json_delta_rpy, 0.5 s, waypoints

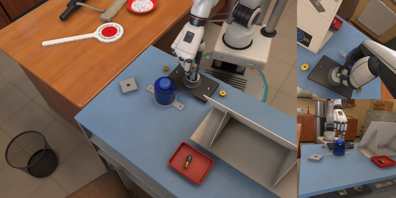R 536 -139 128, -14 11 -98, 95 -27 -16, 20, tips 22 39 176, 21 95 178, 9 64 89, -15 60 79, -31 59 72. Base. Camera 1239 -5 926, -50 -26 -82, -39 92 -5

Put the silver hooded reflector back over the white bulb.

{"arm": {"position": {"x": -0.1, "y": -0.7, "z": -9.3}, "rotation": {"roll": -0.1, "pitch": -0.1, "yaw": -0.8}, "grip": 0.03, "thumb": {"thumb_x": 0.5, "thumb_y": 8.5, "thumb_z": -1.7}, "index": {"index_x": 1.3, "index_y": -9.5, "index_z": -2.0}, "middle": {"middle_x": 0.0, "middle_y": 0.0, "middle_z": -0.1}, "ring": {"ring_x": -0.3, "ring_y": 0.5, "ring_z": -0.2}, "little": {"little_x": 0.7, "little_y": -0.1, "little_z": -0.1}}}
